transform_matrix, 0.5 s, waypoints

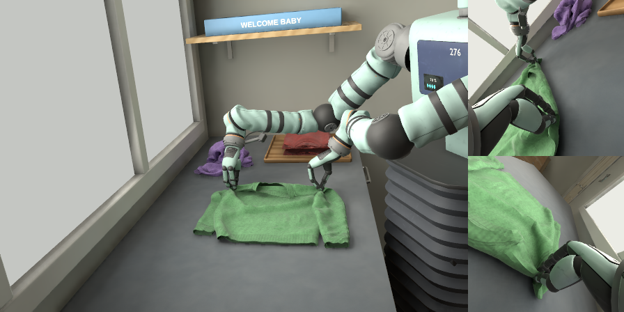R 543 -315 806, 0 0 -100, 63 78 0, 0, tips 14 30 104, 18 40 105, 4 36 105. L 316 -209 805, 0 0 -100, -97 25 0, 0, tips 14 -34 103, 18 -44 104, 4 -34 103. Base. Camera 763 810 1290, -19 -93 -32, -97 23 -9
right matrix: -0.779 0.627 0.003 0.543 0.627 0.779 0.001 -0.315 -0.002 0.003 -1.000 0.806; gripper: 0.000; thumb: 0.014 0.030 0.104; index: 0.018 0.040 0.105; middle: 0.004 0.036 0.105
left matrix: -0.246 -0.969 0.002 0.316 -0.969 0.246 0.002 -0.209 -0.002 -0.002 -1.000 0.805; gripper: 0.000; thumb: 0.014 -0.034 0.103; index: 0.018 -0.044 0.104; middle: 0.004 -0.034 0.103
base: 0.000 0.000 0.000

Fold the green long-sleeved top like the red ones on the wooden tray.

right matrix: -0.779 0.627 0.003 0.544 0.627 0.779 0.001 -0.318 -0.002 0.003 -1.000 0.801; gripper: 0.014; thumb: 0.013 0.020 0.105; index: 0.018 0.059 0.106; middle: 0.003 0.058 0.106
left matrix: -0.247 -0.969 0.002 0.314 -0.969 0.247 0.002 -0.211 -0.002 -0.001 -1.000 0.801; gripper: 0.013; thumb: 0.013 -0.020 0.105; index: 0.018 -0.059 0.105; middle: 0.003 -0.056 0.105
